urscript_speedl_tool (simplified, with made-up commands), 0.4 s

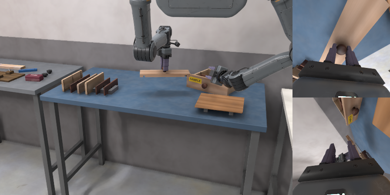R 347 478 1565, -27 13 95, -32 92 -22, 40. L 104 487 1698, 0 100 -1, 33 -1 -95, 31. Base. Camera 654, 0 37 93, 100 1 0

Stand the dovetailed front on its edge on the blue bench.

right: speedl(in_tool([-0.148, 0.132, 0.139, 0.16, -0.15, -0.47]), a=5)
right: rq_move(147)
left: speedl(in_tool([0.018, 0.034, 0.002, 0.02, -0.01, -0.67]), a=5)
left: rq_move(255)
set_base([0.000, 0.000, 0.000])
